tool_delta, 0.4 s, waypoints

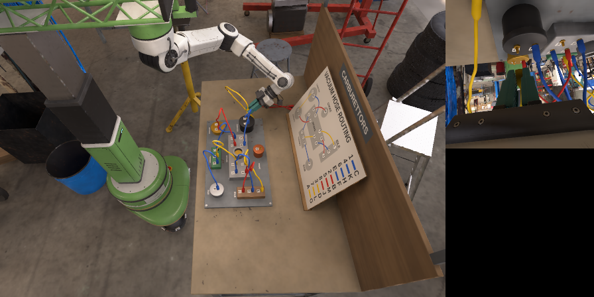R 74 996 884, -75 63 -21, 26 0 -96, 12. Base. Camera 1125, -5 84 55, 100 7 0

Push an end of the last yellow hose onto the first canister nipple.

R515502512500498500488 B500500500
